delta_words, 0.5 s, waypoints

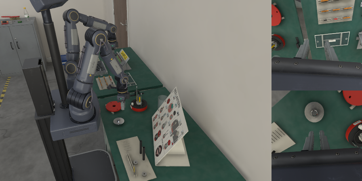R -92 844 1136, 0 100 1, 15 -1 99, 14. L -189 675 1604, 0 100 0, -12 0 99, 40. Base. Camera 983, -1 53 85, 100 1 0

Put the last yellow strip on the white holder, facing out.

R right 34 down 4 near 199 cw 30 L right 0 tipaway 0
